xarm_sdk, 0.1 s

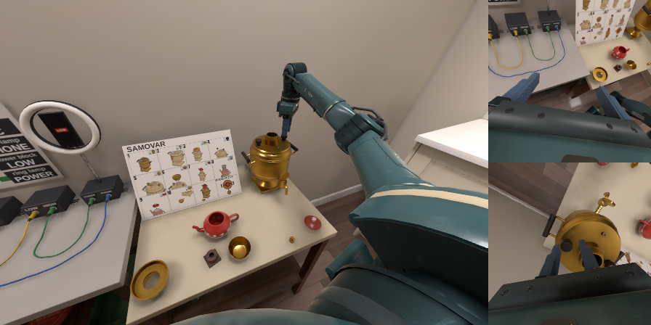R 526 -528 287, 0 -2 -100, -49 87 -2, 36. L 389 353 316, 53 -48 -70, -67 -74 0, 110. Base. Camera 103 -48 571, 68 -44 -58, -55 -84 0
right.set_servo_cartesian([526.4, -528.3, 286.9, -179.1, -0.5, -150.5])
right.set_gripper_position(278)
left.set_servo_cartesian([388.8, 352.9, 316.4, -179.9, -45.9, -42.1])
left.set_gripper_position(850)
base.move(0.0, 0.0, 0.0)

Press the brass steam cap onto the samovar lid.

right.set_servo_cartesian([510.1, -521.9, 286.9, -177.9, -2.1, -140.6])
left.set_servo_cartesian([388.7, 352.6, 316.4, -179.9, -45.9, -42.2])
